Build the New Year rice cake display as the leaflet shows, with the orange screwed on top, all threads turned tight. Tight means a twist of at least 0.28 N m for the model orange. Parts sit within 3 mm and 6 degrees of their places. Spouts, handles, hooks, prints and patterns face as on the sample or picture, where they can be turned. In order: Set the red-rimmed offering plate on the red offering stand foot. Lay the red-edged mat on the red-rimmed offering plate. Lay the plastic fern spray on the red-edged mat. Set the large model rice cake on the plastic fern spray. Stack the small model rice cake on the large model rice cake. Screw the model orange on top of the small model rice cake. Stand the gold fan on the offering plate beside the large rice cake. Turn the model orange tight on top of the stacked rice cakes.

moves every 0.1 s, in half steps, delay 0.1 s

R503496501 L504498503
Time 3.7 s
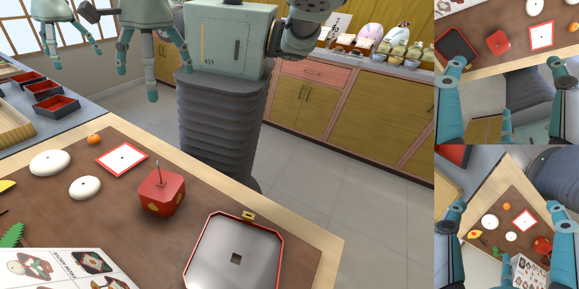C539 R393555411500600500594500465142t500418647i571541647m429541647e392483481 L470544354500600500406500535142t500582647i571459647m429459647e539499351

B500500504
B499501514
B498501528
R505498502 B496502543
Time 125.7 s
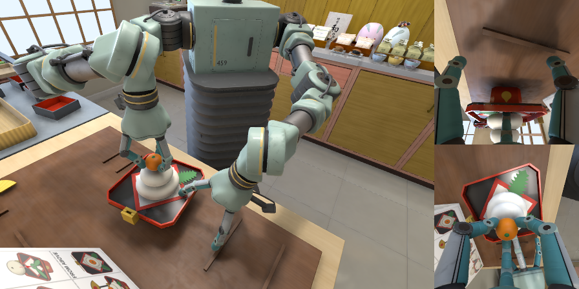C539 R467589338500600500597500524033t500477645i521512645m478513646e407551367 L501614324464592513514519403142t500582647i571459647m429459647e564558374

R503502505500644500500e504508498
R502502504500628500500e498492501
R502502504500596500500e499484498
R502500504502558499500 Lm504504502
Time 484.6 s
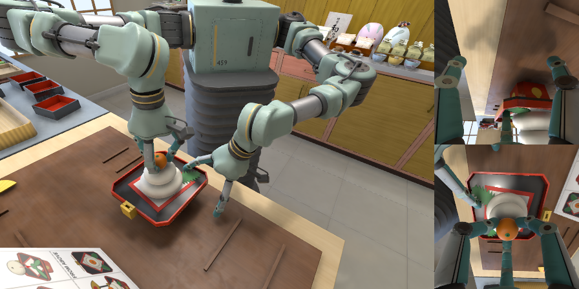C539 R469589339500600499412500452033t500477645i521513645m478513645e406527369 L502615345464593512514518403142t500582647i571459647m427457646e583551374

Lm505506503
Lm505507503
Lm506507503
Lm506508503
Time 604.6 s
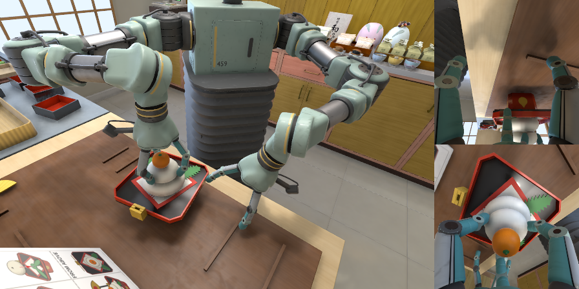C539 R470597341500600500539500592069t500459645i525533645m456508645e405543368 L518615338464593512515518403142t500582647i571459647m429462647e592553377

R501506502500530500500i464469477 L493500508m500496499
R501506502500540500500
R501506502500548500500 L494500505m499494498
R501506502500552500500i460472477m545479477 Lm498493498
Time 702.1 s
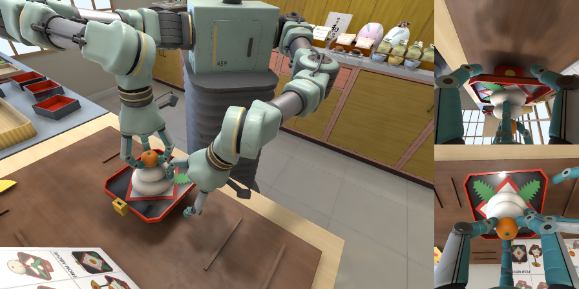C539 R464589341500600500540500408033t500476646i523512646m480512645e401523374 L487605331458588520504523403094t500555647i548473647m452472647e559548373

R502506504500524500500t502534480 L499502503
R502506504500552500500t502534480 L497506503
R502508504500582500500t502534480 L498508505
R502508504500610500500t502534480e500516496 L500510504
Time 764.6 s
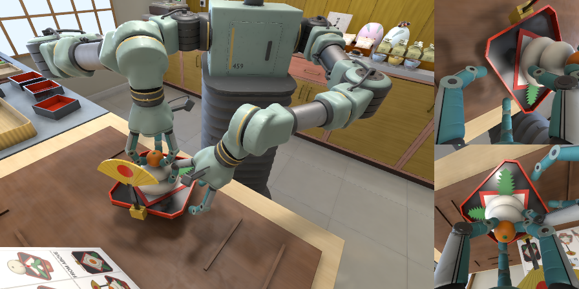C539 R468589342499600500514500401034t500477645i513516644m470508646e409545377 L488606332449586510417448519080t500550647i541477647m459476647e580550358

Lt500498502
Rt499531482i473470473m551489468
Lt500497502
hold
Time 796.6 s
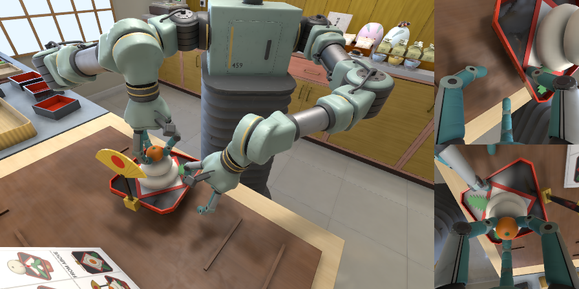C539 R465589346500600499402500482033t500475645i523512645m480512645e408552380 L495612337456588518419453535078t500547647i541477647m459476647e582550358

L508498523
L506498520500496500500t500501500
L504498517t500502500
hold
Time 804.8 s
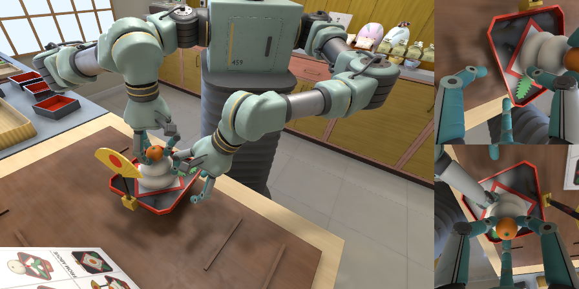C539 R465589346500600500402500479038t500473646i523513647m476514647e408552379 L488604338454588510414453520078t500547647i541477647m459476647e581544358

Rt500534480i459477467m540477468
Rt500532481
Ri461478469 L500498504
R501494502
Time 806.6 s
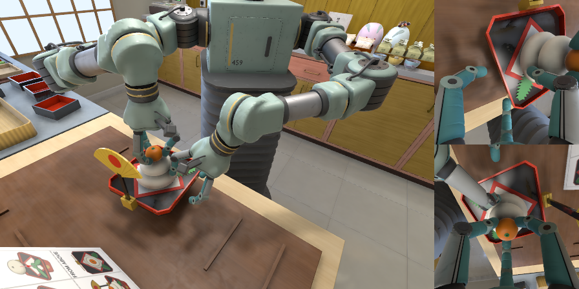C539 R465589346500600500402500479033t500476645i521512646m478513646e408552379 L487605338454588510414453520079t500548647i541477647m458476647e580544358

R502498503 L499518506
R504500502 L499524506
R504502502 L497532507
L497536507t500498501
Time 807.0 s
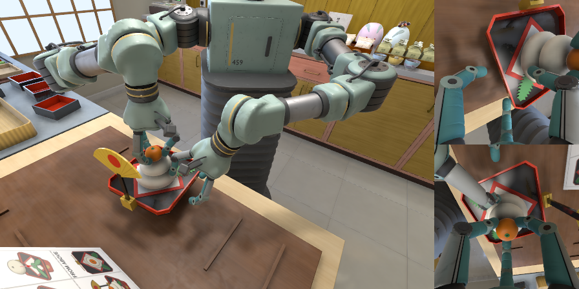C539 R465589346500600500402500479033t500477645i521512646m478513646e408553380 L487606338452587510415451520080t500549646i541477647m459476647e581545358

L497540507
Rt500529483i461477469 L494540506t500495502
Lt500493502
Lt500491502
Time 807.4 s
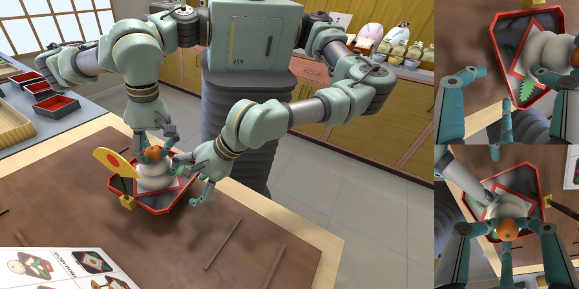C539 R465589346500600500402499479033t500478644i521513645m477514646e408553380 L488607338449586511417448520083t500554646i541477647m459476647e582548358

Lt500489502
L494532509t500487501
Lt500485501
Lt500484501
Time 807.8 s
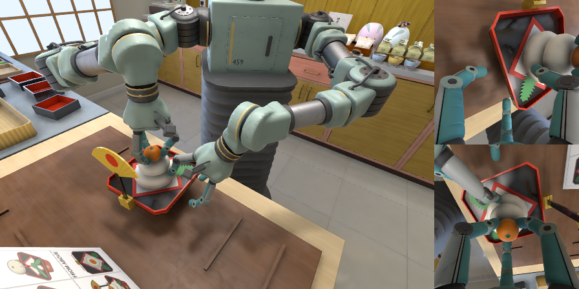C539 R465589346499600500402499479033t500478644i520514645m477514646e408553380 L488607338448585511418447520084t500555647i541477647m459476647e582549359

Lt500482501
R507502500502514499500 Lt500481500
R507502500502534499500t500528484m541477469 Lt500480500
R507502500501564497500 Lt500479500
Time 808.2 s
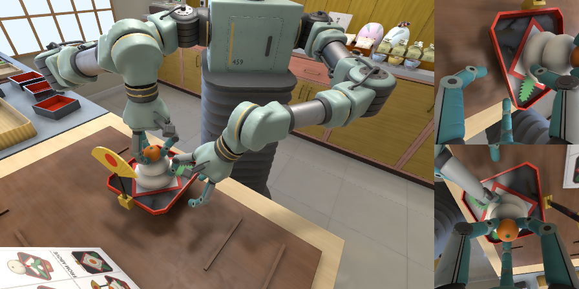C539 R465589346499600500402499482033t500478644i520514645m477514646e408553380 L487607338448585511418447519083t500553647i541477647m459476647e582549359

R506502498501592497500 Lt500479499
R504502500501610497500 Lt500478499
R504502500501620497500 Lt500477498
R504502500500624500500 Lt500477498
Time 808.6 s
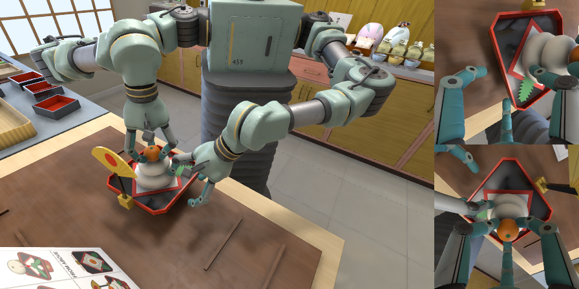C539 R465589346500600500405500530033t500479644i521514646m478515646e407549380 L487607338448584511418446519082t500552647i541477647m459476647e582549359

R506502501500626500500t500527484m540476468 Lt500476498
R506502501502626499500 Lt500477498
R506502501501626497500 Lt500487499
R501500502499628498500 Lt500509501
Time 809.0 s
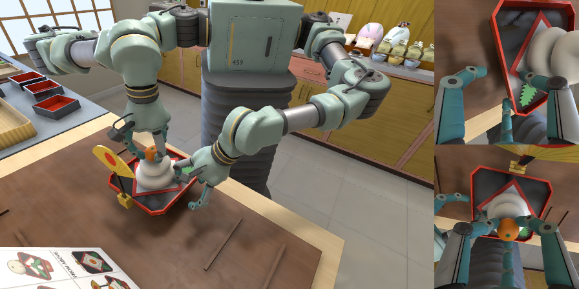C539 R465590345500600501445499584033t500478644i523512646m479516645e406544380 L487611339451586511416450520068t500532645i541477647m459476647e580550359

R502500503500628500500i459479469m538475469e495482503 Lt500513502
R502500503500626500500 Lt500514502
R500500504500626500500i457482469m536474470 Lt500512501
R500500504499626498500 Lt500512501
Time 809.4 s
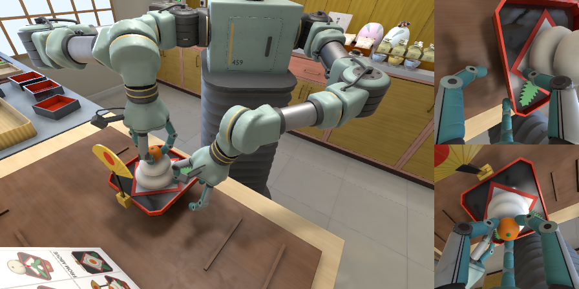C539 R465590345500600500511500599033t500478644i525510646m482517645e406540381 L487612338453588511414452520074t500540646i541477647m459476647e579549359

R502500503499626498500 Lt500512501
R503500505501620497500i455484468m534472470 Lt500512501
R505500504501610497500 Lt500512500
R504500502500586500500i453485468m532471471 Lt500512500
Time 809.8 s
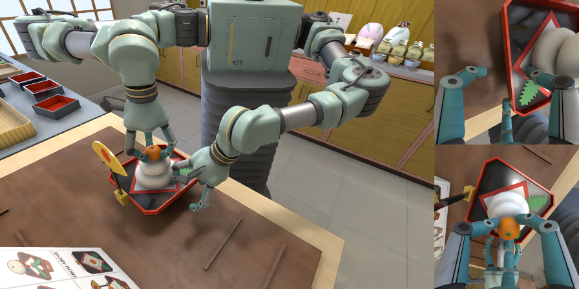C539 R464590346500600500571500570033t500478644i526510646m483517645e405535382 L488612338454588510414453519077t500544647i541477647m459476647e579549359

R506500501500558500500 Lt500512500
R504500500500536500500 Lt500512500
R506500498499526498500i453486468m532472471
R506500498499522498500 Lt500512501
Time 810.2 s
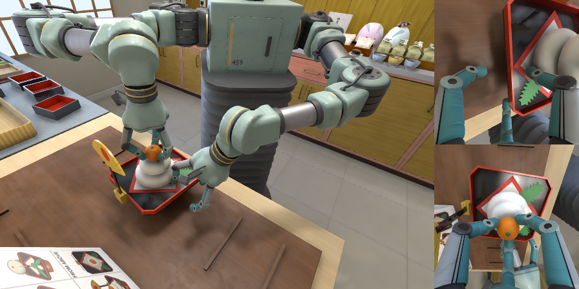C539 R464590346499600501590500544033t500477645i525510646m483516645e405533382 L488612338454588510414453519077t500546646i541477647m459476647e579549359

R504500500499520498500 Lt500513501
R504500500499516498500t501529484i452487468m531470471
hold
Rt501529484i452488467 Lt500513500
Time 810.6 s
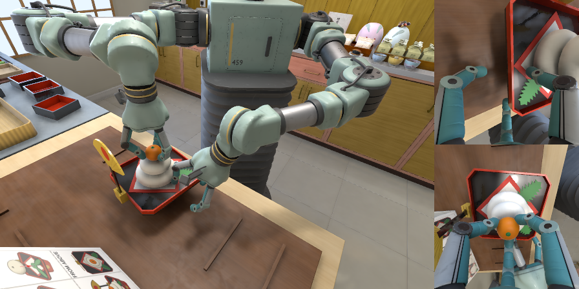C539 R464590346500600501594500535033t500477645i525510646m482516645e405533382 L488612338454588510414453519078t500546646i541477647m459476647e579549359

Lt500513500
R501498502500500500500 L502498503500500500500t500514500
Rt501529484i451489467m531469471
hold
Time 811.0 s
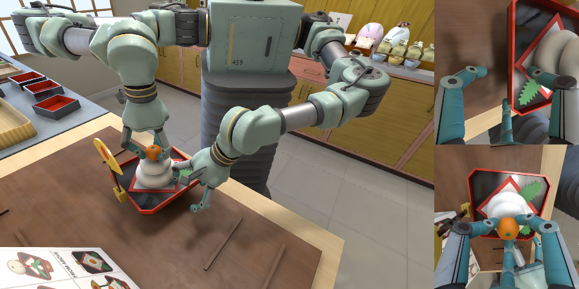C539 R464590346500600501594500535033t500477645i525510646m482515645e405532382 L488612337454588510413453518079t500548646i541477647m459476647e579549359

L499494506
R503498501 Lt500509500
hold
Rt501525487i457484470m530473475 Lt500508500
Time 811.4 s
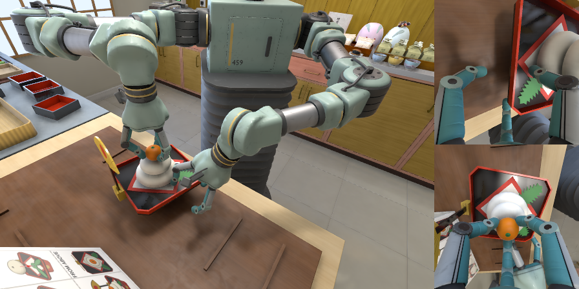C539 R464589347500600501594499535033t500477645i523512646m480514645e404532383 L489613337455589509413454517081t500551647i541477647m459476647e580549359

R503498498498500501500t500511496i480495492m514488493 L497488509t500507500
R503496498t500499500i500500501m501500500 L498482508t500506500
R503496498497498499500t500498500i501501500m499501500 L498472508
R504498500497496499500t500498500i501502500m497501500 L500464507t500506501
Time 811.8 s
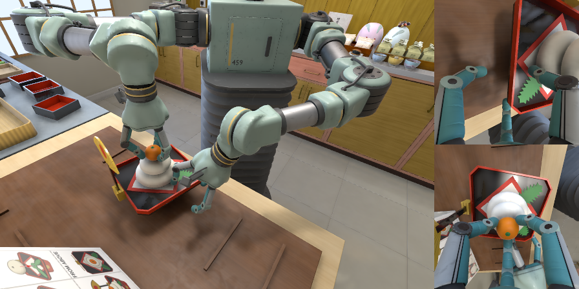C539 R464589346500600501593500536036t500475645i526511647m480515646e404532382 L488612337455589509413454518080t500550647i541477647m459476647e580548359

R506498501t500498499i501503499m496501500 L502460503
R507498503498494501500t500494500i502505499m493503500 L502462503t500506501
Rt500492501i502505500m493502501 L507466500t500504500
R504496502t500492501 L511470498498504501500
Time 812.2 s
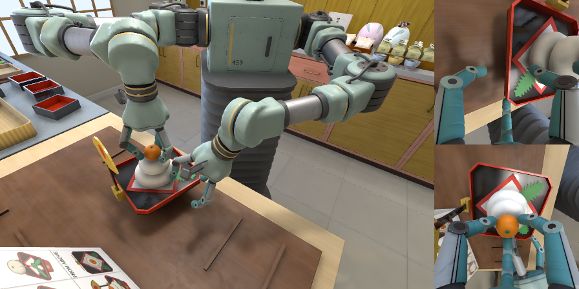C539 R465589346500600500593500538046t500470645i529515646m475517646e404532382 L489607337455589510413454518083t500554648i541477647m459476647e580545358

Rt500497501 L516476495t500495499
L516482495500504500500t500494500
Rm499500500 L514486496t500494500
L512488497500502500500t500497500
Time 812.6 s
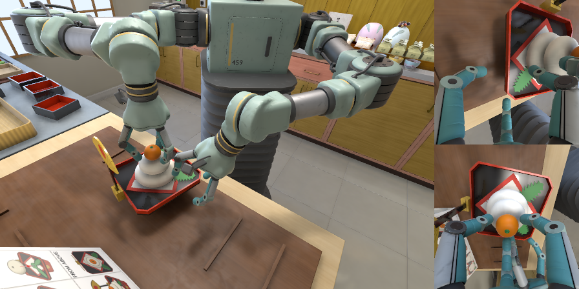C539 R465589346500600500592500539053t500465646i530518647m471517647e405532382 L490604336455589510414453520080t500550647i541477647m458476647e582543358

hold
hold
L504496502
hold
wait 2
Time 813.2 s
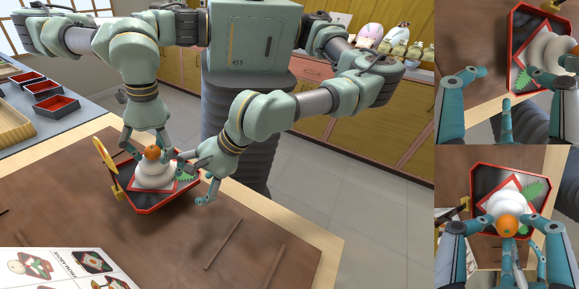C539 R465589346500600500592500539053t500465646i530518647m470517647e405532382 L492603336455589511414453521079t500548647i541477647m458476647e583542358

hold
hold
R502500503
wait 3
L504500500502500506500t500497500i498501500m502501500
R500496504 L507502496505502511500t500489500i490505500m509506500
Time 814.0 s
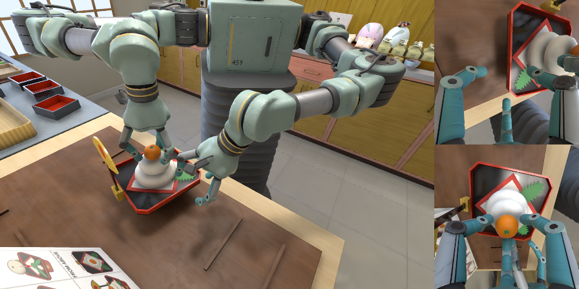C539 R465589346500600500592500539053t500465646i530518647m470517647e405533382 L492603336455589511414453521079t500548647i541477647m458476647e583542358

R499496506 L510506489506502520500t500488500i490506500m510506500
R497494507 L512508485508502528500t500487500i489506500m511506500
R497494507 L516512480510502538500t500495499i495503499m506503499
R497494507 L518516479514504544500t500484495i480512493m520511493
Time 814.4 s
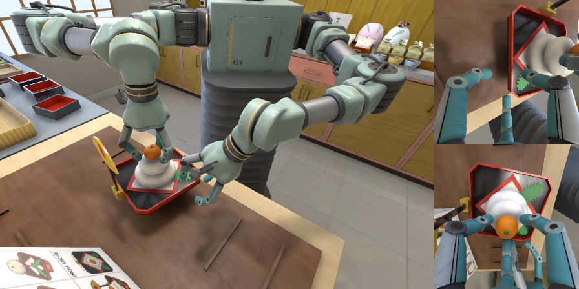C539 R464589346500600500592500539053t500465646i530518647m470517647e404533383 L492603334447584514419446520057t500535647i531482647m468481647e586547358

L518518479515504550500t500497499i496502499m504502499
L513518480515504552500t500487496i485509494m515509494
L507520486515504552500t500505502i507496503m494497503
L503520491515504552500t500505502
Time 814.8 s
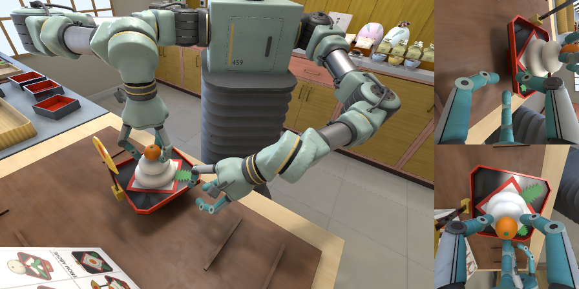C539 R464589347500600500592500539053t500465646i530518647m470517647e404532383 L494606331428566521436425517032t500526644i520488644m479488644e592561361

L500520496515502552500
L494520499513502553500
L491518504514502551500
L485518507511502547500
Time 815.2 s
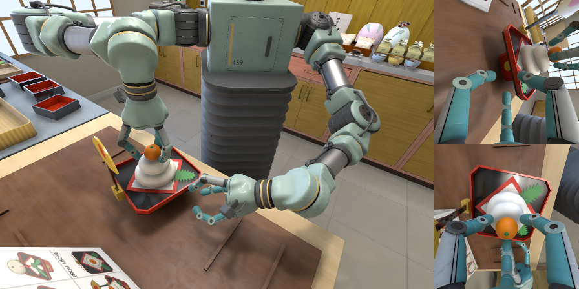C539 R464589347500600500592500539053t500465646i530518647m470517647e404532383 L493609329413541527460409510044t500530646i526485646m474485647e591575366

L484514508510502541500
L479510509507500533500
L478504510
L474500512502500511500
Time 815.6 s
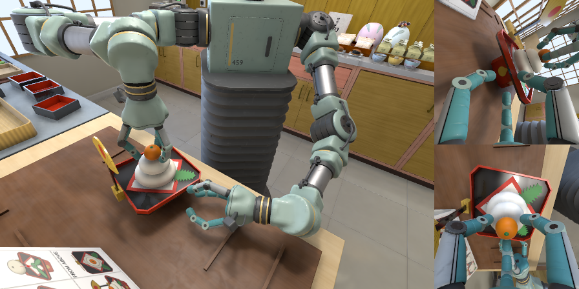C539 R464589347500600500592500539053t500465646i530518647m470517647e404532383 L490611330406517530484401505045t500530646i526485647m474485647e583584370

L474498515
L473496513
L474496512
L474496512
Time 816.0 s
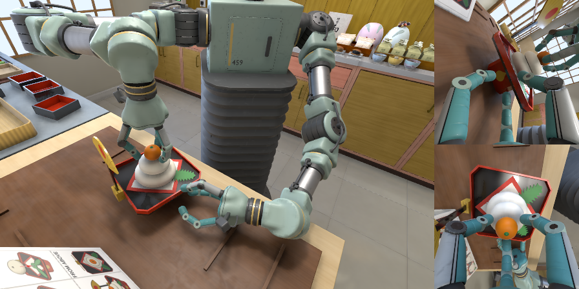C539 R464589347500600500592500539053t500465646i530518647m470517647e404532383 L486612331405512530489401504045t500530646i526485647m474485647e578585371

L474496512
L474496515
L475496513
L477496512
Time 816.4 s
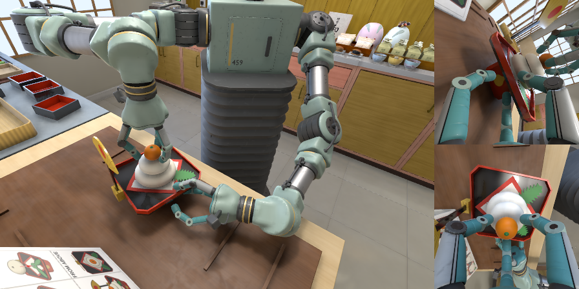C539 R464589347500600500592500539053t500465646i530518647m470517647e404532383 L481611332405512530488401504045t500530646i526485647m474485647e575585372

L485496510
hold
hold
hold
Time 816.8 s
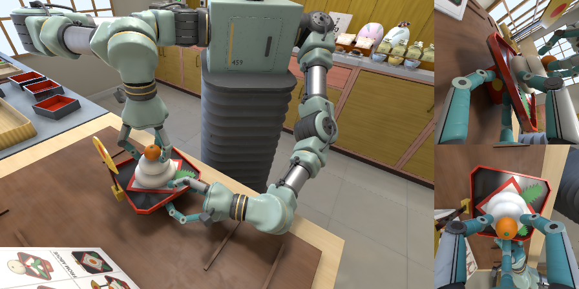C539 R464589347500600500592500539053t500465646i530518647m470517647e404532383 L478612333405512530488401504045t500530646i526485647m474485647e573586372

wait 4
L503496505
hold
hold
hold
L500494504t500496500i497502500m504502500
L499494506t500495500i496502500
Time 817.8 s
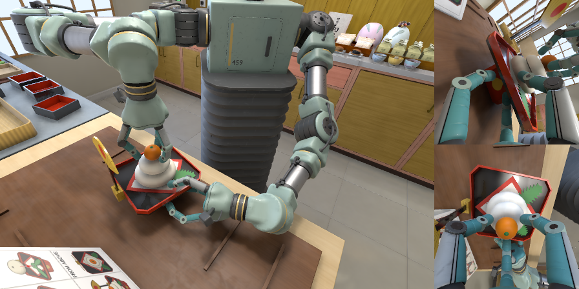C539 R464589347500600500592500539053t500465646i530518647m470517647e404532383 L478612333405512530488401504045t500530646i526485647m474485647e573586372

Li496502500m504503500
L499494506t500495500i496502500m504503500
Lt500495500i496502500m504503500
Li496503500m505502500
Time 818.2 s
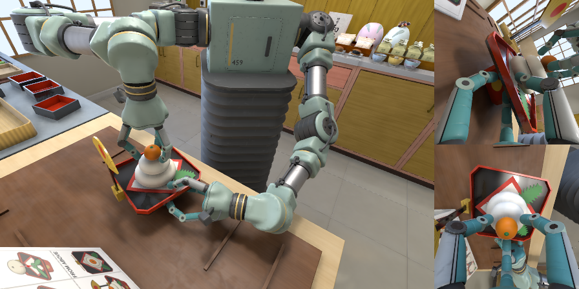C539 R464589347500600500592500539053t500465646i530518647m470517647e404532383 L478611334405512530488401504033t500524646i522487647m479488647e573586372

Lt500495500i496503500m505502500
Lt500495500i496503500m505502500
Li496502500m505503500
Lt500495500i495502500m505503500
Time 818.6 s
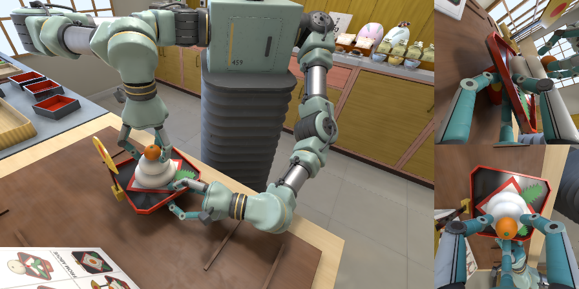C539 R464589347500600500592500539053t500465646i530518647m470517647e404532383 L478611334405512530488401504021t500518646i517490647m484491647e573586372

Lt500495500i495502500m505503500
Lt500495500i495503500m505503500
Lt500501500i495503500m505503500
Lt500501500i495503500m505503500
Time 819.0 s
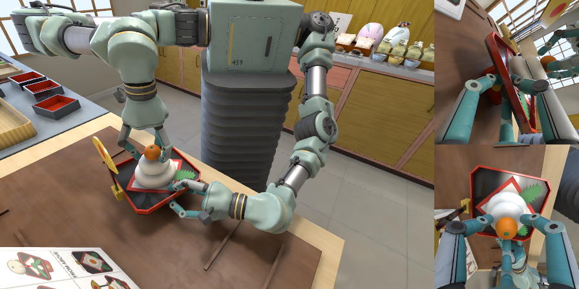C539 R464589347500600500592500539053t500465646i530518647m470517647e404532383 L478611334405512530488401504011t500514647i512493647m489494647e573586372

Li495503499m506504499
Li495503500
Li495503500m504503499
Lt500496498i496503498m505504497
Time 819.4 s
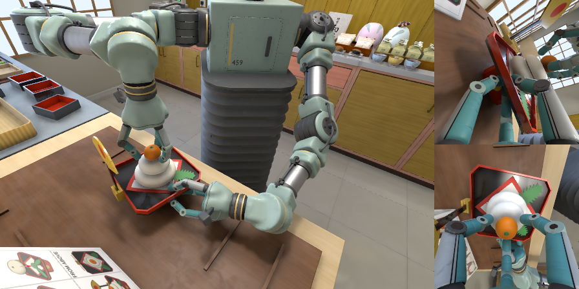C539 R464589347500600500592500539053t500465646i530518647m470517647e404532383 L478611334405512530488401504006t500516647i508495648m493495648e573586372

Lt500489495i488508491m514509491
Lt500481490i479513482m523514482
Lt500484491i482511485m520512484
Lt500492496i492505493m508506492
Lt500501499i506498499m494498498
Lt500504501i510496501m489496500
Lt500505501i510496501m488496501
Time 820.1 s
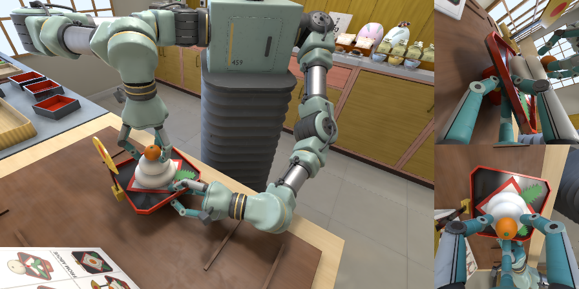C539 R464589347500600500592500539053t500465646i530518647m470517647e404532383 L478611334405512530488401504004t500514646i507495645m494495646e573586372

Li509497502m490496502
Li503499501m497498501
L504492502t500499500
Lt500499500i498500500m502501500
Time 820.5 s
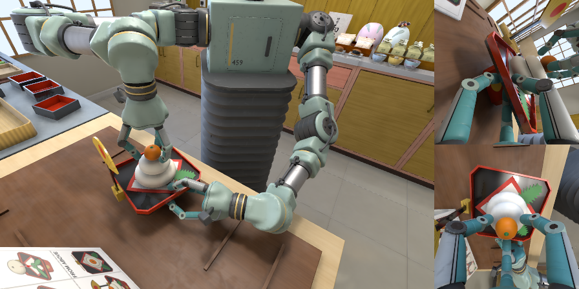C539 R464589347500600500592500539053t500465646i530518647m470517647e404532383 L478611334405512530488401504022t500518647i517491647m482491647e573586372

Lm502501500
hold
hold
Lt500495500i495503500m505503500
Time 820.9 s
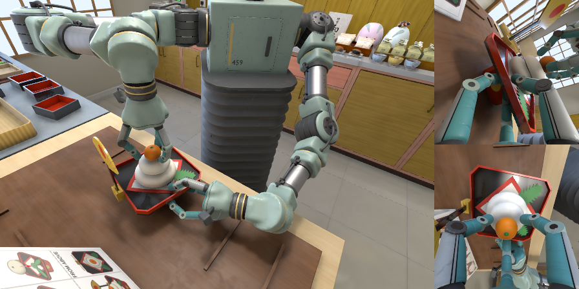C539 R464589347500600500592500539053t500465646i530518647m470517647e404532383 L478611333405512530488401504019t500517647i515491647m484491647e573586372

hold
Lt500495500i495503500m505503500
Lt500495500i494504499m506503499
Lt500499500i494504499m506504499
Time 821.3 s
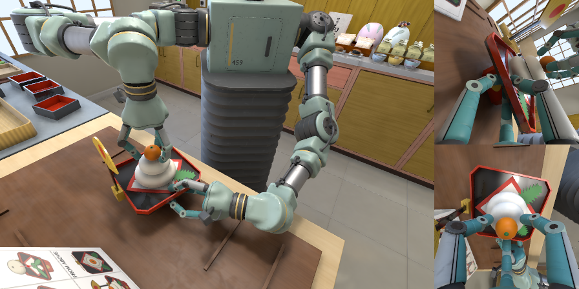C539 R464589347500600500592500539053t500465646i530518647m470517647e404532383 L478611333405512530488401504012t500513647i512493647m488493648e573586372

Lt500500499i494504499m506504499
Li494505499m506505499
Lt500494497i494505496m506505496
Lt500484492i483511487m517511487
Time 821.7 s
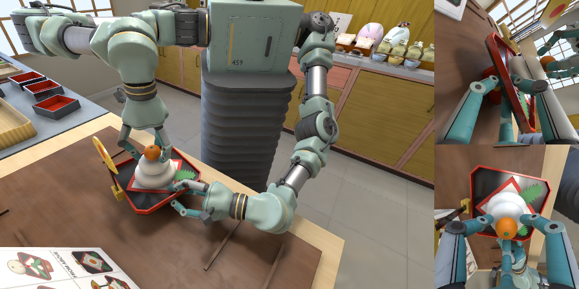C539 R464589347500600500592500539053t500465646i530518647m470517647e404532383 L478611333405512530488401504007t500514647i508494648m492494648e573586372

Lt500474485i472518475m528518475
Lt500468478i466522464m534522464
Lm533522466
Li467522466
Lt500471479
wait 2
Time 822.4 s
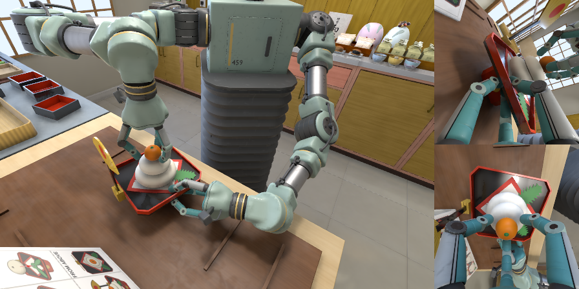C539 R464589347500600500592500539053t500465646i530518647m470517647e404532383 L478611333405512530489401504001t500510646i505494646m495494646e573586372

Rt500504500i496497500m505497500
hold
Rt500504500i496497500
Rt500504500i496497500m505497500
Rt500504500i496498500m505497500
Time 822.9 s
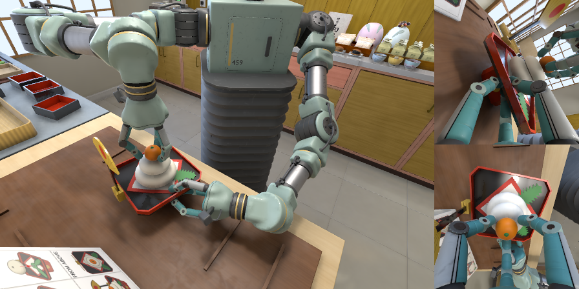C539 R464589347500600500592500539044t500470646i526515647m475515647e404532383 L478611333405512530489401504001t500510646i505494646m495494646e573586372

Rt500504500i496498500m502499500
R500498504t500504500i496498500m500500499
Rt500499500i498499500
Rt500511496i485491493m518489492
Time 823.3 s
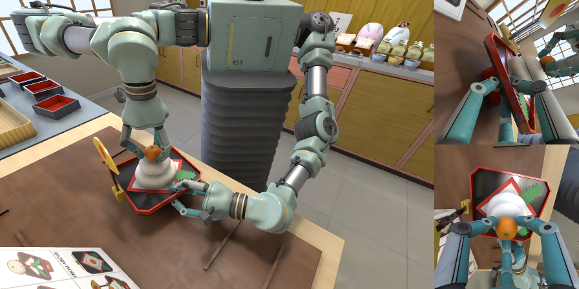C539 R464589347500600500592500539038t500473647i523513647m475514647e404532383 L478611333405512530489401504001t500510646i505494646m495494646e573586372

Rt500521491i474485485m530483484
R501496502t500525488i471483481m534481479
Rt500527485i468482477m536479475
Rt500529483i464480473m539478471
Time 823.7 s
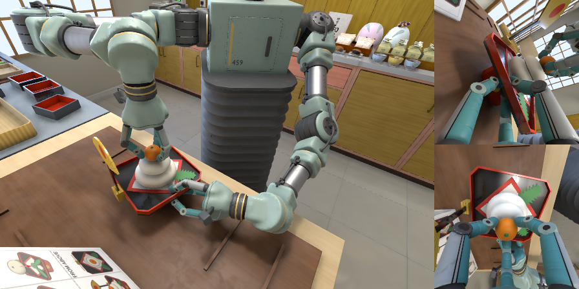C539 R464589347500600500592500539034t500476646i521512646m477513646e404533383 L478611333405512530489401504001t500510646i505494646m495494646e573586372

Rt500524488i469483480m534480479
Rt500522489i471484482m532481480
hold
R502494503500500500500i471484481
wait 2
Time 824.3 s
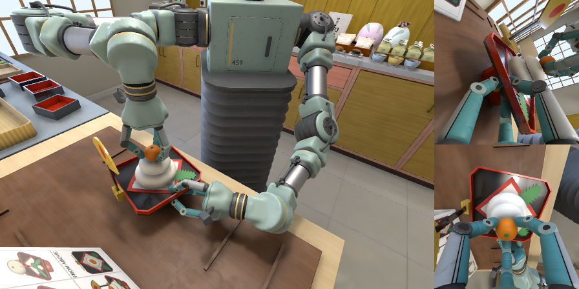C539 R464589347500600500592500539034t500476645i521512646m477513646e404533383 L478611333405512530489401504001t500510646i505494646m495494646e573586372

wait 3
R502500503500512500500 L504496507500496500500
R502506503500524500500i470485481 L506496510500490500500
R502506503500536500500t500524488i468484480m534480478 L509496513500486500500
R502506503500538500500t500527485i465483475m536477474 L511496514500484500500
